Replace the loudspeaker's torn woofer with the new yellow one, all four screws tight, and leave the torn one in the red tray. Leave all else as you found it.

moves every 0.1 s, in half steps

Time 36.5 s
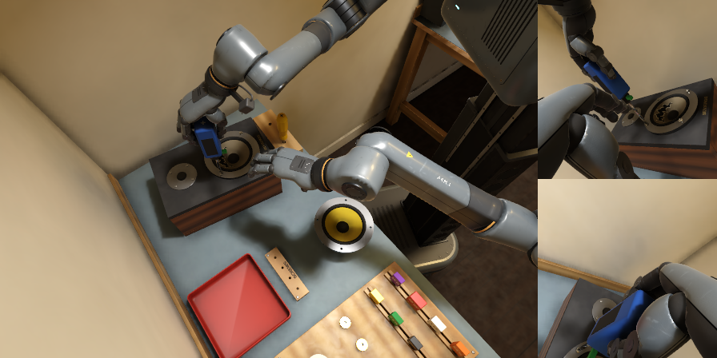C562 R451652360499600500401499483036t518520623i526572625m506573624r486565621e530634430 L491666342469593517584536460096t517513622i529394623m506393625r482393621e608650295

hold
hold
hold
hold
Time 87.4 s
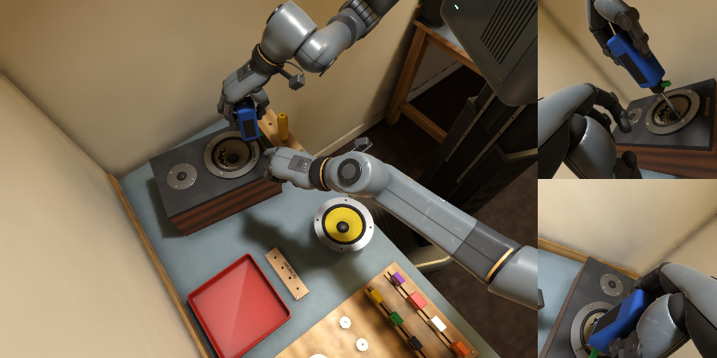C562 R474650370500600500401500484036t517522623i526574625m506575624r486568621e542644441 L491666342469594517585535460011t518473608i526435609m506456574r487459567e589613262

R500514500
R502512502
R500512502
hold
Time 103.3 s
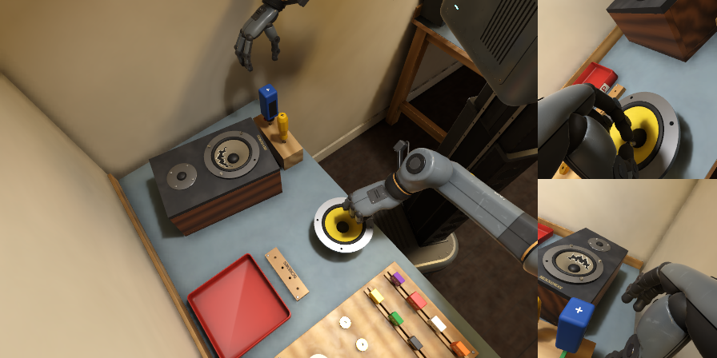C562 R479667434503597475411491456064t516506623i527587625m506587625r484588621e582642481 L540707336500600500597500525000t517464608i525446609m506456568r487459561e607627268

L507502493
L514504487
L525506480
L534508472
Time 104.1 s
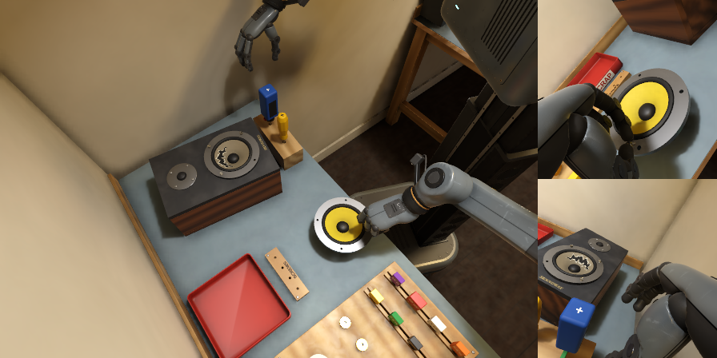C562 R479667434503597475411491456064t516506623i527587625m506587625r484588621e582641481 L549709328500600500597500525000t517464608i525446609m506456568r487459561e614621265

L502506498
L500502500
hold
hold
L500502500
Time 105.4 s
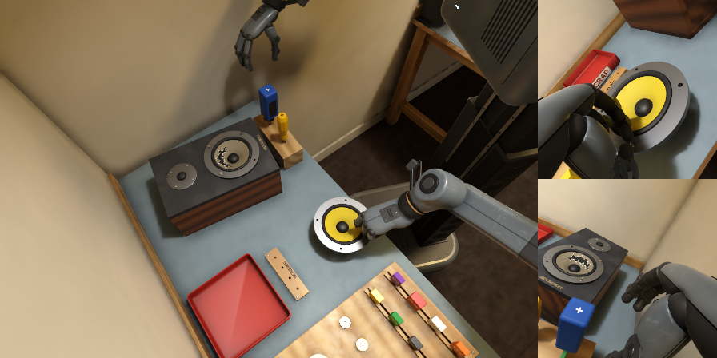C562 R479667434503597475411491456064t516506623i527587625m506587625r484588621e582641481 L547714327500600500597500525000t517464607i525445610m506456568r487459561e613623266

L496506499t500498500i500502499
L498504500t500499500i500501500
Lt500501500i500499500
Lt500502500
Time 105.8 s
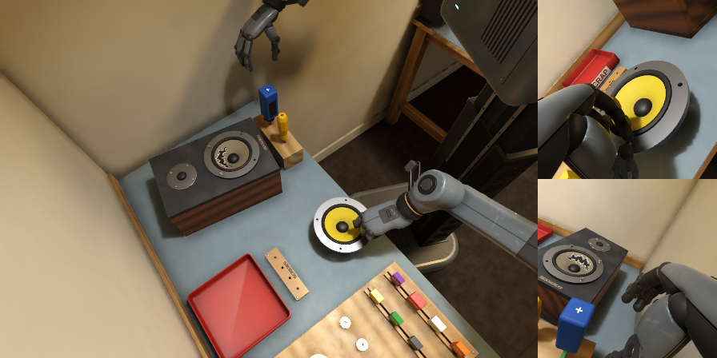C562 R479667434503597475411491456064t516506623i527587625m506587625r484588621e582641481 L547715327500600500597500525000t517464607i525445610m506456568r487459561e613623266

Lt500503500i500498499
Lt500503500i500497500
Lt501505500i501493500m500500503r500501502
Lt501503500m500500504r500501504
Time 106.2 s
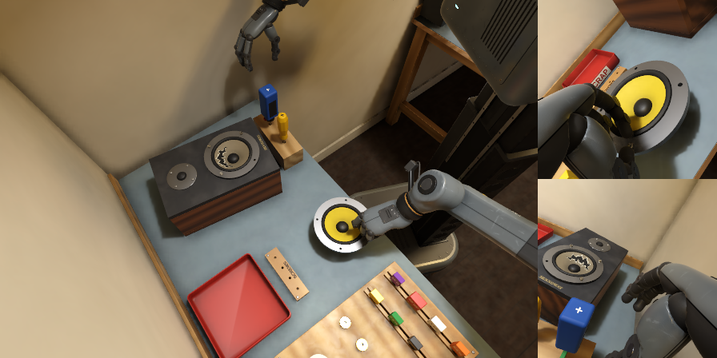C562 R479667434503597475411491456064t516506623i527587625m506587625r484588621e582641481 L547715327500600500597500525003t517468607i525440610m506456570r487459562e613623266

Li500496499m500500505r500501504
Lr500500504
L500498500m500500503
L500492500
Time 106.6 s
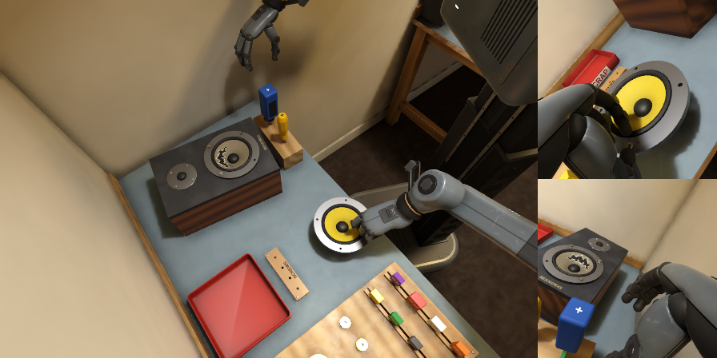C562 R479667434503597475411491456064t516506623i527587625m506587625r484588621e582641481 L547715327500600500597500525006t518469607i525438609m506456574r487459566e613623266

L498484500
L490476504
L475468508500504500500
L448462517500508500500e463500496
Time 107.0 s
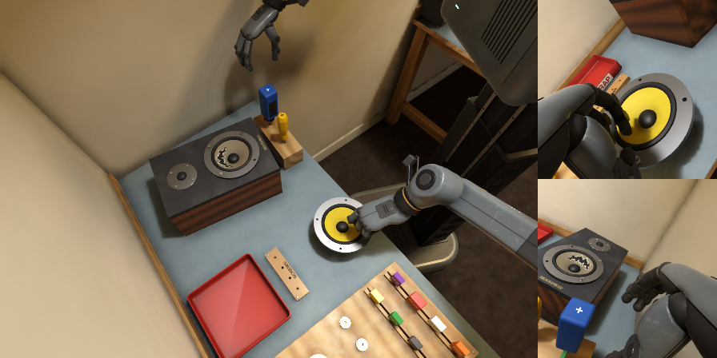C562 R479667434503597475411491456064t516506623i527587625m506587625r484588621e582641481 L543709329500600500597500523006t518469607i525438609m506456575r487459567e612622265

L423460525500510500500e443508502
L408460530500510500500e437512509
L404458533500512500500e433512513
L408460532500512500500e431508514
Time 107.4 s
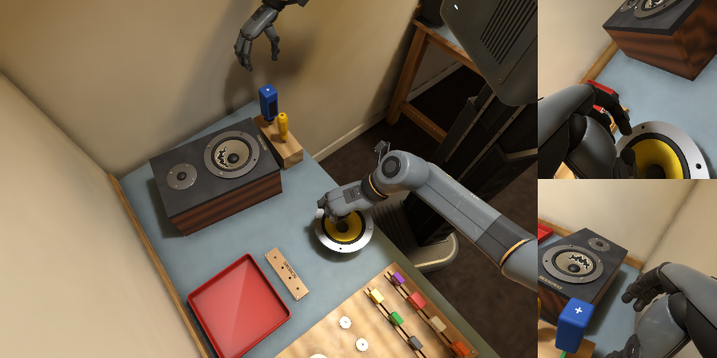C562 R479667434503597475411491456064t516506623i527587625m506587625r484588621e582642481 L526701334500600500599500516006t518469607i525438609m506456575r487459567e598624267

L408458532500512500500e428504516
L408458530500512500500e428500518
L406460530500512500500e429498522
L404466533500512500500e427498527
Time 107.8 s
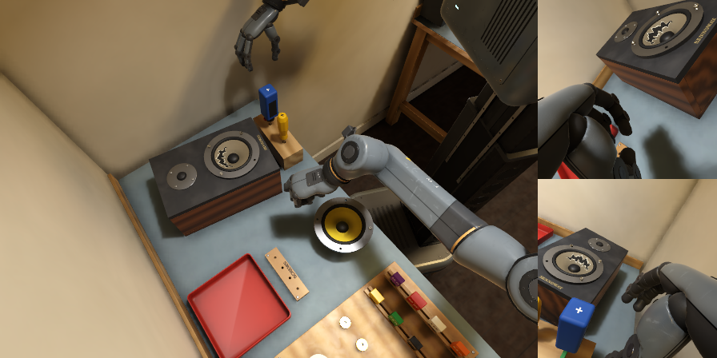C562 R479667434503597475411491456064t516506623i527587625m506587625r484588621e582642481 L503692342500600500600500505006t518469607i525438609m506456575r487459567e582624271

L404474533502512500500e428496531
L404486533502512500500e429496536
L402494531500512502500e430496544
L400498531500512502500
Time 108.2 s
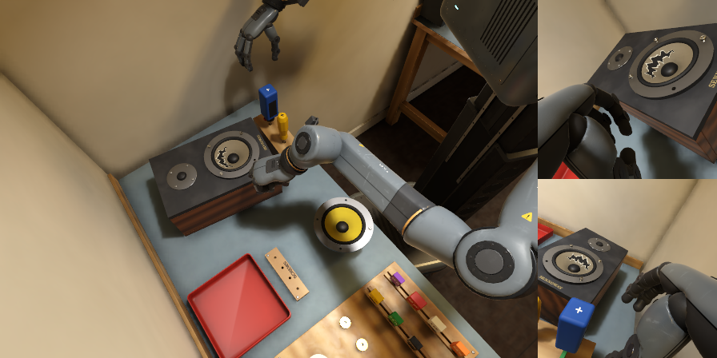C562 R479667434503597475411491456064t516506623i527587625m506587625r484588621e582642481 L482689350501600500600499496006t518469607i525438609m506456575r487459567e566624279

L400498533500512502500
L400498533500512502500
L402500531500512500500
L406502530500512502500
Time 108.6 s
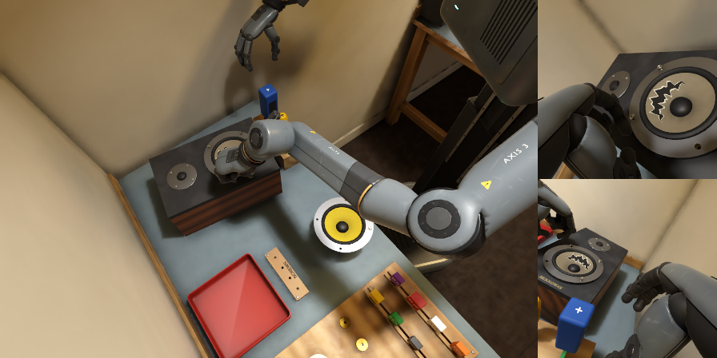C562 R479667434503597475411491456064t516506623i527587625m506587625r484588621e582642481 L460689357501600500599499486005t518469607i525438609m506456575r487459567e552622293

L418506528500512502500e449482568
L446512517e468488550
L476514504500502502500
L494510499
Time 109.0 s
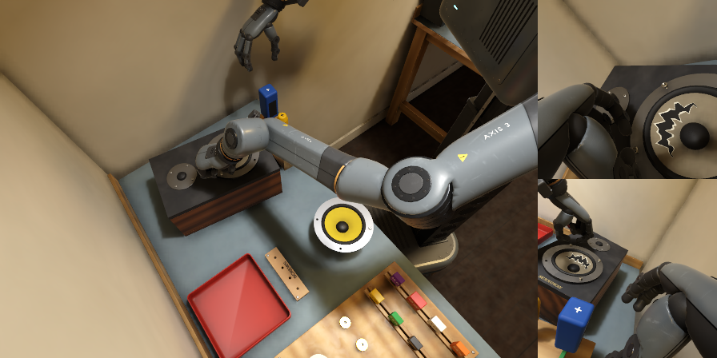C562 R479667434503597475411491456064t516506623i527587625m506587625r484588621e582642481 L449692361501600500598499482005t518469607i525438609m506456575r487459567e545619304

hold
hold
hold
L500508500
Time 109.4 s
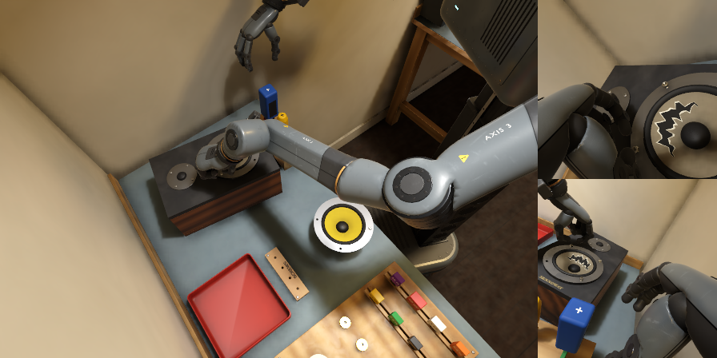C562 R479667434503597475411491456064t516506623i527587625m506587625r484588621e582642481 L449692361500600500598500482005t518469607i525438609m506456575r487459567e545620305

L502514498
L503518495
L501518496
L502514498
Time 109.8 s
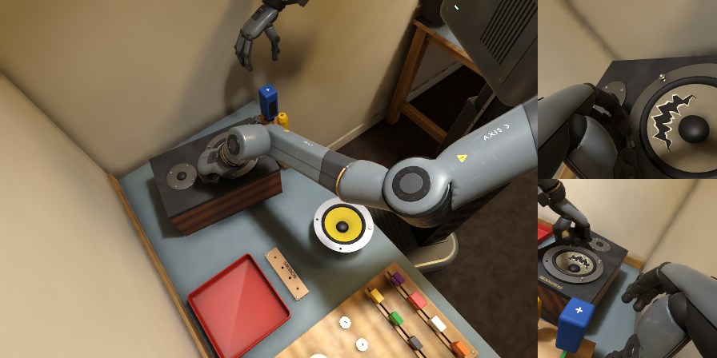C562 R479667434503597475411491456064t516506623i527587625m506587625r484588621e582642481 L450695360500600500598500482005t518469607i525438609m506456575r487459567e545621306

L500508500
L500504500
hold
Lt500498500i500502500
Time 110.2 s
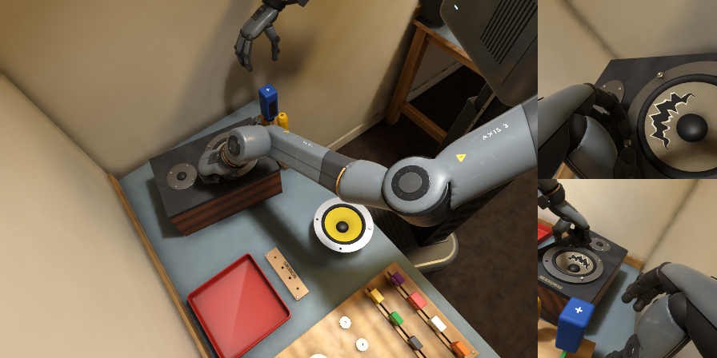C562 R479667434503597475411491456064t516506623i527587625m506587625r484588621e582642481 L450696360500600500598500482005t518469607i525438609m506456575r487459567e545622306

Lt500495500i500505500
hold
Li500505500
Lt500498500i500505500
Lt500498500i500500501
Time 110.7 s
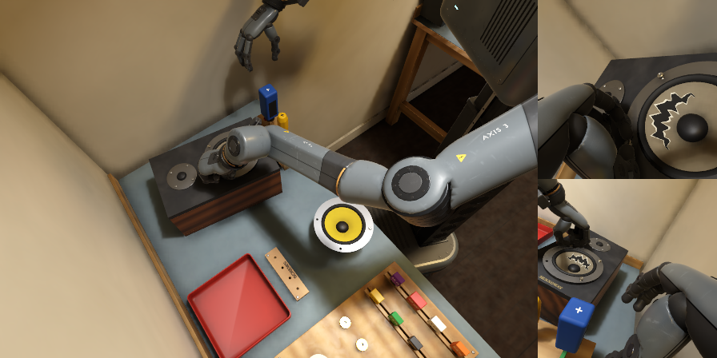C562 R479667434503597475411491456064t516506623i527587625m506587625r484588621e582642481 L450696360500600500598500482000t517465608i525444609m506456575r487459567e545621306

Lt500501499i500501499m500500499
Lt500500499i500501498m500500497r500500497
Lt500499499i500504498
L500500500500490500500m500500497
L502500500500480500500m500500497r500500497
L504500499500472500500
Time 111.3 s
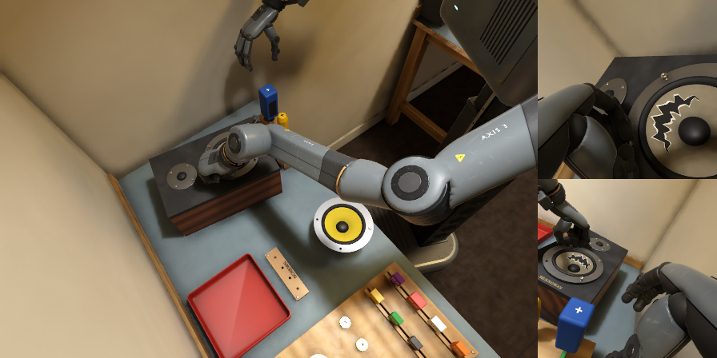C562 R479667434503597475411491456064t516506623i527587625m506587625r484588621e582642481 L450696360500600500599500489000t517465607i525445608m506456571r487459563e546622307

L504500499500466500500m500500498
L504502497500466500500
L504502499500470500500
L502500500500482500500
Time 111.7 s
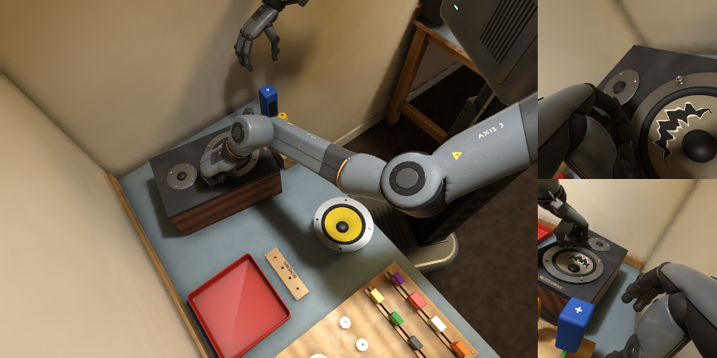C562 R479667434503597475411491456064t516506623i527587625m506587625r484588621e582642481 L450696360500600500599500513000t517464607i525445609m506456569r487459562e546625311

L502498500t501498500m500500499r500499499
L502494498i500503499
L502492498m500500498
L502488498r500500499
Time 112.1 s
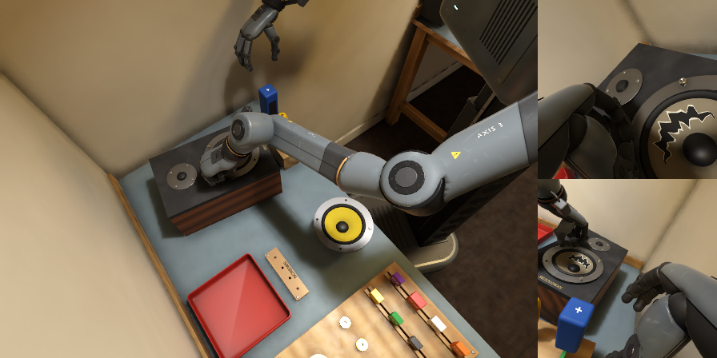C562 R479667434503597475411492456064t516506623i527587625m506587625r484588621e582642481 L450695360500600500599500516000t518463607i525444610m506456568r487458561e546625312

L502486498i500504497
Li500504497
L500488498
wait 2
L500492498500494502500t500499499i500505496e492494503
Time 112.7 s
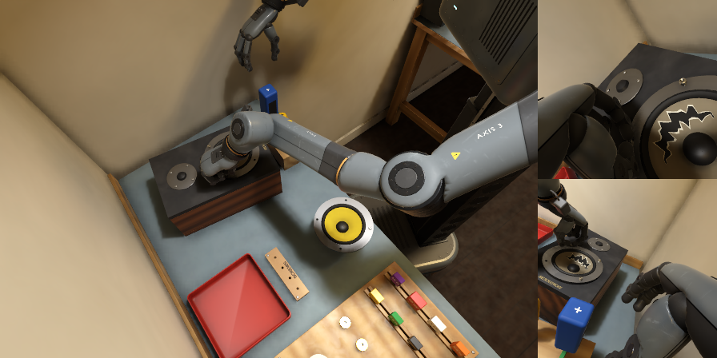C562 R478667434503597475411492456064t516506623i527587625m506587625r484588621e582642481 L450695360501600500599499516000t518462607i525443611m506456567r487459560e546625311

L500496498500486502500
L502496500500480502500t500497499i500506496
L502496500500474500500i499507496
L502496500498468500500t500496499m500499499r500499499
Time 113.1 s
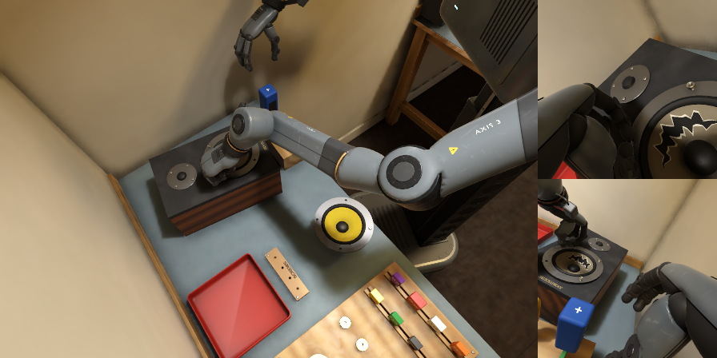C562 R479667434503597475411492456064t516506623i527587625m506587625r484588621e582642481 L450695360501600500595499530000t518462607i525444611m506456567r487459560e546625315

L502498498498464500500i499508495m500499498r500499498
L504498499500464500500t501495498
L504498499500466500500t501494498m500500498r500500498
L504498499500466500500t501495498m500500498
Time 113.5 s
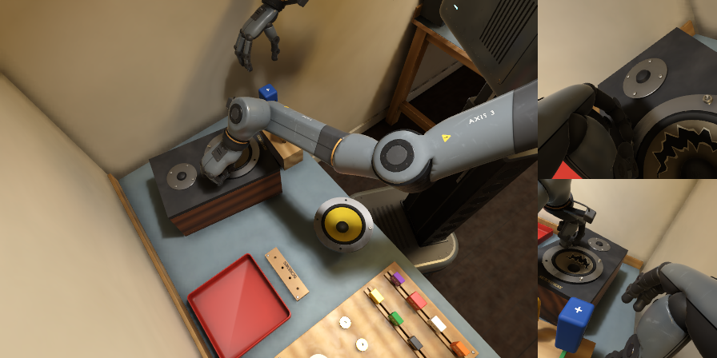C562 R479667434503597475411492456064t516506623i527587625m506587625r484588621e582642481 L450695360501600500584499554000t517462607i525444610m506455565r487458558e545626323

L506498499500464502500
L506496499500464500500i499508495r500499499
L504496499500468500500t501495497
L506494499498472500500e490480536
